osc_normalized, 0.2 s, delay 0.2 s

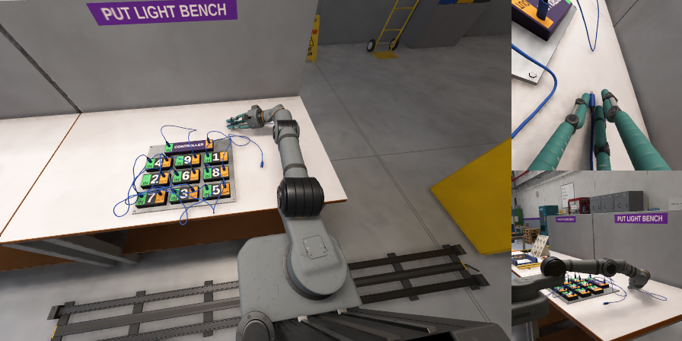R 835 188 15, 39 81 -44, 20 39 90, 29. Base. Head -8 55. Camera 11 158 709, 57 -8 -82, -14 -99 0

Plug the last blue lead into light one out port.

[-0.001, 0.001, -0.011, 0.000, 0.000, 0.000, 0.91, 0.000, 0.000, 0.000, 0.000, 0.000]
